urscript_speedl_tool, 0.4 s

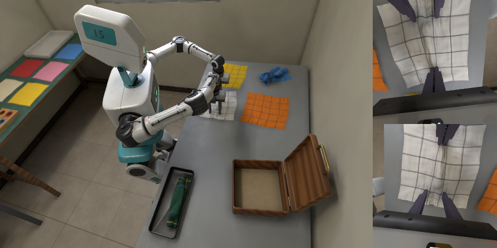R 27 1032 906, 0 100 0, 97 0 -26, 48. L 66 1038 1057, 0 100 0, -96 0 27, 2. Base. Camera 1052, -11 77 62, 99 15 0

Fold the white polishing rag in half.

speedl(in_tool([0.000, -0.001, 0.015, -0.01, 0.00, 0.00]), a=5) # right
rq_move(169) # right
speedl(in_tool([0.000, 0.000, 0.000, 0.00, 0.00, 0.00]), a=5) # left
rq_move(255) # left
set_base([0.000, 0.000, 0.000])
